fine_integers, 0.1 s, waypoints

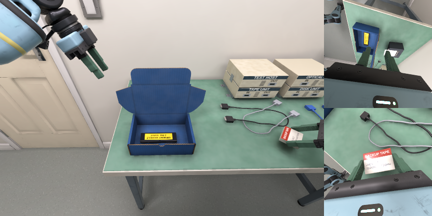R 522 -496 54, 47 48 -74, 72 -69 1, 79. L 631 188 269, 0 -39 -92, 100 1 0, 41. Base. Head -1 42. Camera 207 -1 488, 74 -1 -67, -1 -100 0
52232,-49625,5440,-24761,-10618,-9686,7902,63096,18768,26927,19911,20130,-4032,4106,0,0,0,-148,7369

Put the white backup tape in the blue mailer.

52668,-37814,7940,-24211,-11878,-9012,7400,63093,18726,26926,19911,20130,-4033,4106,31,36,-2,-188,7441
